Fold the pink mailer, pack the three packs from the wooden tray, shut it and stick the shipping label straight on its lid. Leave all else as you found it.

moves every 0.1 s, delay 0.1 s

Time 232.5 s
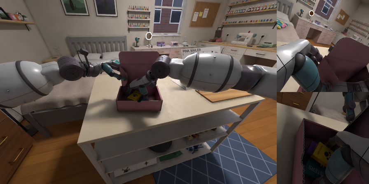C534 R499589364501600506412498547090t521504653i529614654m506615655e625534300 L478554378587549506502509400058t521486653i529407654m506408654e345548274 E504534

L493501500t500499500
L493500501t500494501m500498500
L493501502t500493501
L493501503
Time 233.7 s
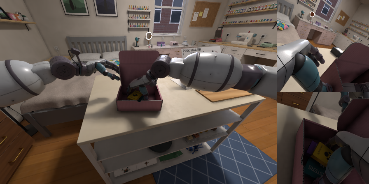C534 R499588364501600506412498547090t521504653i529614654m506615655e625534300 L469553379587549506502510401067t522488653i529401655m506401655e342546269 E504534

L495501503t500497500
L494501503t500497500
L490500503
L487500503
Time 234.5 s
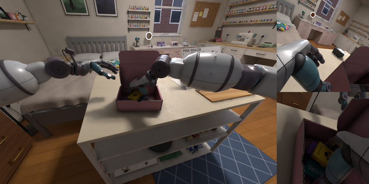C534 R499588364501600506412498547090t521504653i529614654m506615655e625534300 L463553381587549507502510401063t522484653i529401655m506401655e341546266 E504534

hold
hold
hold
L501501502
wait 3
R501503500t500509501i500494501m500497500 L497503502505503505500t499497500i500504500m500504500
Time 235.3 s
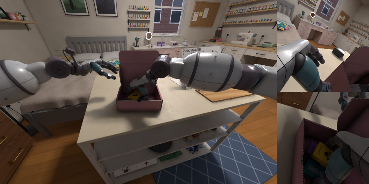C534 R499588364501600506412498547090t521504653i529614654m506615655e625534300 L463553381587549506502510401063t522484653i529401655m506401655e341546266 E504534

R501500500t501500500i500500501m500499500 L495504504510506509500t499493500i500507500m500507500
R501498500t500499500i500501500m500501500 L494504505512508511500t500490500i500510499m500510500
R501498500 L494504504512508511500t500489500i500511499m500511500e502499503
R500497500t499500500i500501499m500501500 L494504504512508511500t500490500i500511500m500511500e501499502
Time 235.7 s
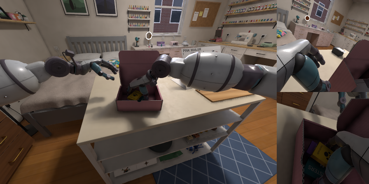C534 R499588364500600506412498547093t521502653i529615655m506615655e625534300 L461555382581558507493521403050t521478653i529407655m506407655e341546266 E504534

R500494499t500499500i500501500m500501500 L493503504512508511500t500491500i500511500m500511500e502501503
R500480498502500500500t500495500i500505500m500505500e501487498 L493505504512509511500t500491500i500511500m500511500e502503503
R500464496503500500500t500491500i500508500m500508500e503480496 L494505503512509511500t500490500i500505500m500505500
R499455492t500492500i500507500e502476496 L494504503512508510500t500495500i500505500m500505500
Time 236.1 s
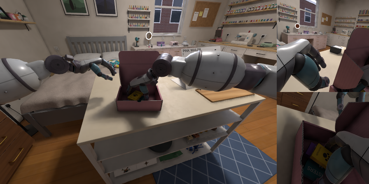C534 R499585363500600507412497547097t521500653i530617654m506617655e626532299 L458557383572569508476535409025t522466653i529421655m506421655e342547268 E504534

R501456488500501501500 L494504503512508511500t501493498i500506499m500504499
R507460483500504503500 L494505503512508511500t500501500i500501500m500502500
R515467476500508506500 L494505504512508511500t499500500i501500500
R521471471501512510500 L494505503512508511500t500493499i500505499m500503499
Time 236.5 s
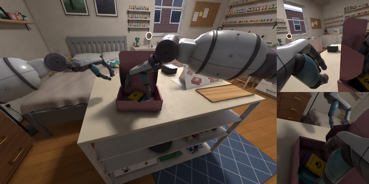C534 R500567359498600509413494549112t521492653i530624654m505624655e629524296 L455560385561578514460545421012t522459652i529427654m506426654e343548269 E504534

R522475469501513511500e534496465 L495504502512508511500t500501500i501500500m500499500
R515486479500508507500e522497476 L495504502512508511500t500499500i500501500m500500499
R505496492499503503500 L494504503512508511500i500496501m500498501
L492507505511508511500t500500501
